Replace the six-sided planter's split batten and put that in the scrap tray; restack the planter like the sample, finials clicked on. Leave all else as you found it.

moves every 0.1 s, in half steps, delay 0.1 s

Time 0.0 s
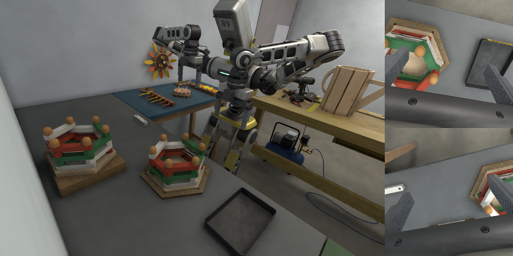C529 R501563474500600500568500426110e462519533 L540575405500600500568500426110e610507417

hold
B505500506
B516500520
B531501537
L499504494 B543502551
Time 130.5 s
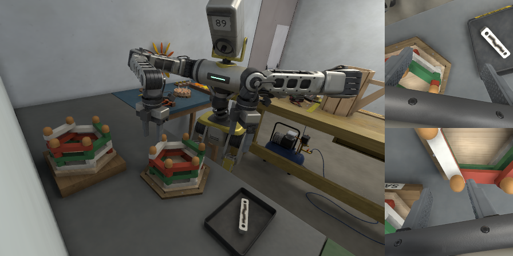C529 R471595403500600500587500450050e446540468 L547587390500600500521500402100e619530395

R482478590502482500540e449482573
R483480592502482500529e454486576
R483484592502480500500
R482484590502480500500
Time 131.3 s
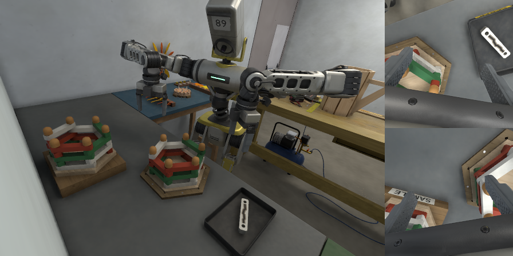C529 R464587440500600500597500476100e428536501 L547587390500600500521500402100e619530395

R496498519502496500500
hold
hold
hold
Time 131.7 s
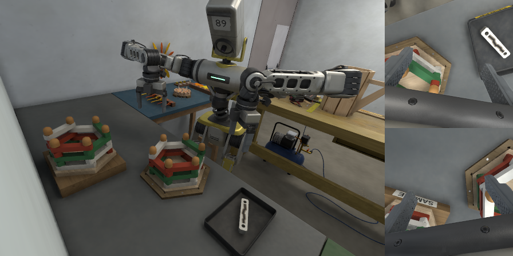C529 R463587444500600500598500478100e426536506 L547587390500600500521500402100e619530395

hold
hold
hold
hold
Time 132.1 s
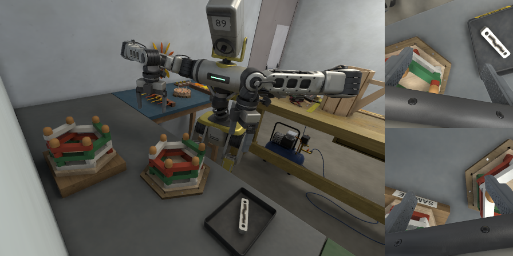C529 R463587444500600500598500478100e426536506 L547587390500600500521500402100e619530395

hold
hold
hold
hold
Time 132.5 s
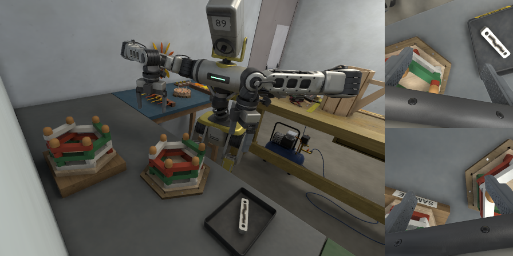C529 R463587444500600500598500478100e426536506 L547587390500600500521500402100e619530395

done
